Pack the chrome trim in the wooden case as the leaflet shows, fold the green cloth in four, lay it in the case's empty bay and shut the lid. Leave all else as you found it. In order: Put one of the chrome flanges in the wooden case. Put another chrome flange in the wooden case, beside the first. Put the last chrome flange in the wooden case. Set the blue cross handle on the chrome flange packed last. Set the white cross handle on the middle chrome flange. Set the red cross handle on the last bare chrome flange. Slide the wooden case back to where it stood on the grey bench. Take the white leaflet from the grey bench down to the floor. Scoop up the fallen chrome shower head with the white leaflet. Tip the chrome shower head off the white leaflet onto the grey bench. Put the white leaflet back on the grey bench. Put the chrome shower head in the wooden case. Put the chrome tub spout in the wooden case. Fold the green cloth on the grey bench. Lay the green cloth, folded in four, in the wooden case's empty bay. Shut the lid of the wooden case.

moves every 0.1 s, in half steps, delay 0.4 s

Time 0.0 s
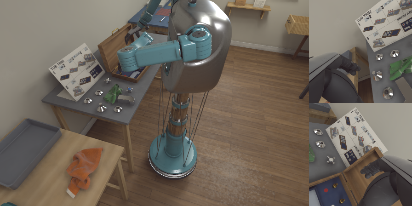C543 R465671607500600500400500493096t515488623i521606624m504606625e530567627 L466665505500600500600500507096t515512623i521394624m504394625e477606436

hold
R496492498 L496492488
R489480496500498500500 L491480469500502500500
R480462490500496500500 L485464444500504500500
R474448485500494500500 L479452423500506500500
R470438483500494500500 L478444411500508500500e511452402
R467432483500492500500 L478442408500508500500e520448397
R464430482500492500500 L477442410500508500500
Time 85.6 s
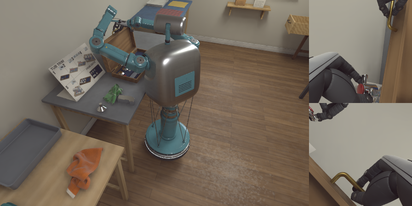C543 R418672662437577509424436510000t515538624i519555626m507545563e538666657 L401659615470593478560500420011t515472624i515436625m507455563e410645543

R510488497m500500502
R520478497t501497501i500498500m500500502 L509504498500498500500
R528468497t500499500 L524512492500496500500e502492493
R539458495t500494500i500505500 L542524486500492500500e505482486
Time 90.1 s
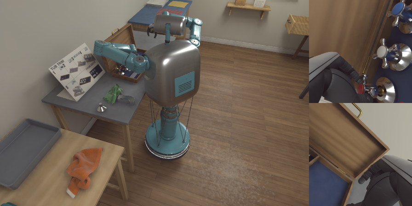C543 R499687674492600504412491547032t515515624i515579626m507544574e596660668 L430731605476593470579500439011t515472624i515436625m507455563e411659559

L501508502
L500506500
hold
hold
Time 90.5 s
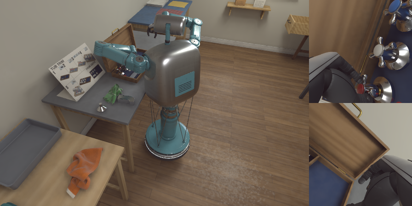C543 R499687674492600504412491547032t515515624i515579626m507544574e596660668 L430733605476592470579500439011t515472624i515436625m507455563e411660560

L500502500t500489497i502512496
Lt500496499i501504499
Lt500501500i500499500
Lt500501500i500498500
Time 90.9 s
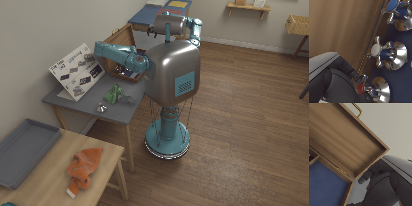C543 R499687674492600504412491547032t515515624i515579626m507544574e596660668 L430734605476593470579500439011t515472624i515436625m507455563e411661560

Lt500501500i500498500
Lt500502500i500498500
Lt500505500i500494500m500501502
Lt500508500i500491500m500501505
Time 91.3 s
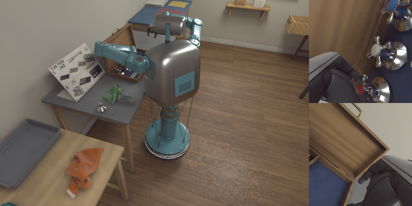C543 R499687674492600504412491547032t515515624i515579626m507544574e596660668 L431734605476593470579500439013t515474624i515435625m507455563e411661560

Lt500506500m500502507
Li500496500m499501507
Lm499500506
hold
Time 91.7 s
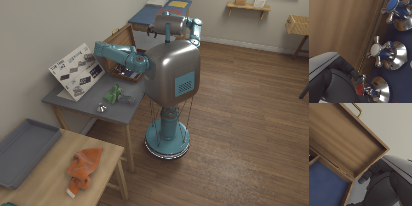C543 R499687674492600504412491547032t515515624i515579626m507544574e596660668 L430734605476592470579500439019t515477624i515430625m507456564e411661560

L500498500
L504484505m500500501
L508464511502500499500e507472502
L505438516503504498500
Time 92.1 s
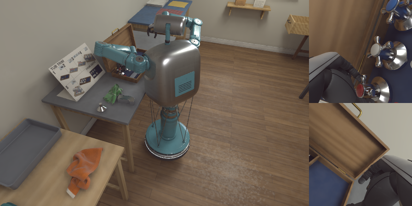C543 R499687674492600504412491547032t515515624i515579626m507544574e596660668 L430734605476593470579500439026t515481624i515425625m506457572e411661560

L495422514506510495500
R500502500 L472428503510520490500
L452442493512526486500
L443452488514530485500
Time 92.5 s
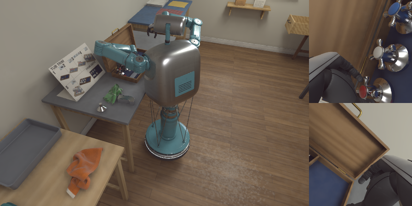C543 R499687674492600504412491547032t515515624i515579626m507544574e596659668 L431729607477593471579500438026t515482624i515424625m506457574e411656559

L442454489515530484500
L442452489514530482500
L440452487511530482500
L440454487510530483500
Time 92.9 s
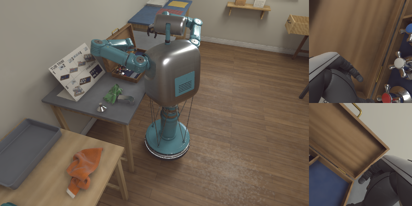C543 R499687674492600504412491547032t515515624i515579626m507544574e596660668 L425715608481596481569499427026t515482624i515424625m506457574e406654538

L442456489510530483500
L453462491509526486500
L464470495507518490500
L479476498505508494500
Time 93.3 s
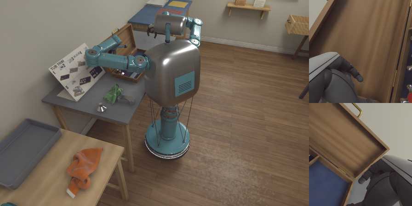C543 R499687674491600504412491547032t515515624i515579626m507544574e596660668 L413705606491599493551499414026t515482624i515424625m506457574e406659516

hold
L498498501500500500500
L498500501m500499501
hold
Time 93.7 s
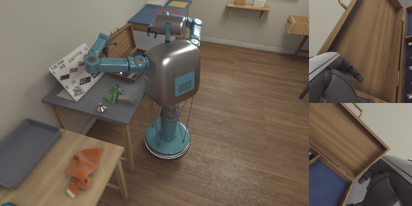C543 R499687674491600504412491547032t515515624i515579626m507544574e596660668 L405698604500600500536500407026t515482624i515424625m506457574e407662510

B499501503
B496505511
B492509523
B487514535
Lm501501499 B483518546
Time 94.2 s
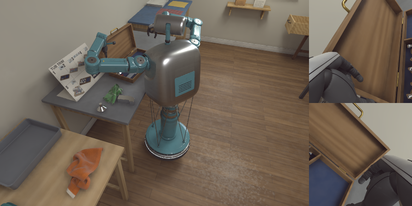C543 R499687674492600504412491546032t515515624i515579626m507544574e595660668 L404698604500600501535501407026t515482624i515424625m506456574e407662509

B479522555
Lm501502499 B476525563
B474526569
Lm501502498 B473527573
